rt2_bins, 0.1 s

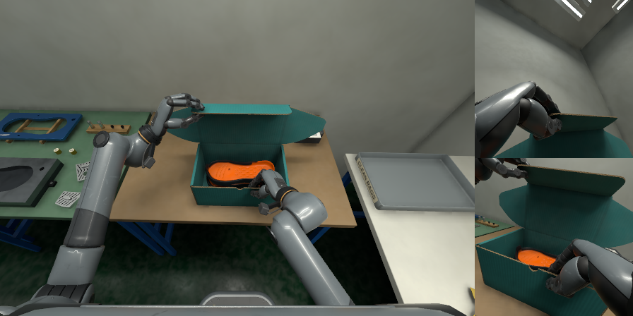R 449 -52 138, 20 47 -86, 98 -2 21, 3, tips 16 34 124, 24 53 126, 6 53 124, -13 52 121. L 582 109 346, 38 -91 -19, -41 1 -91, 3, tips 17 -35 123, 24 -54 125, 6 -56 126, -14 -58 122. Base. Head 0 52. Camera 125 0 710, 62 0 -79, 0 -100 0

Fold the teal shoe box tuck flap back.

0 128 128 128 128 128 128 199 129 123 128 129 135 127 128 133 128 128 131 128 128 128 128 128 128 128 200 128 134 128 128 127 126 128 125 127 128 126 127 128 128 128 128 128
